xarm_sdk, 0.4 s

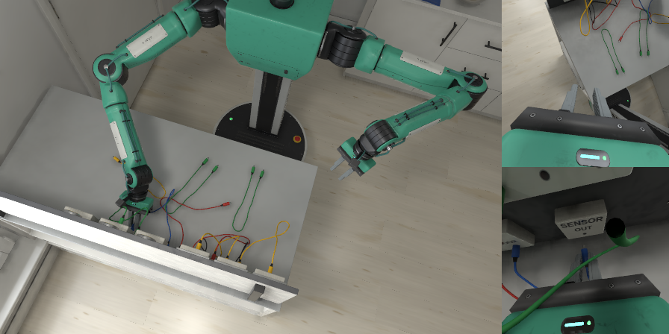R 798 -294 63, 64 1 -77, 0 -100 0, 12. L 474 342 323, 27 -29 -92, -57 -82 9, 31. Base. Camera 1031 149 1468, -39 -7 -92, -30 95 6
right.set_servo_cartesian([798.4, -293.7, 62.7, -179.8, -40.0, 0.1])
right.set_gripper_position(91)
left.set_servo_cartesian([474.5, 341.9, 322.8, 174.6, -22.6, -32.5])
left.set_gripper_position(237)
base.move(0.0, 0.0, 0.0)

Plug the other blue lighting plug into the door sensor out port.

right.set_servo_cartesian([809.3, -298.6, 69.5, -179.8, -40.0, 0.2])
right.set_gripper_position(0)
left.set_servo_cartesian([474.7, 342.1, 322.6, 174.6, -22.6, -32.5])
base.move(0.2, 0.0, 0.0)
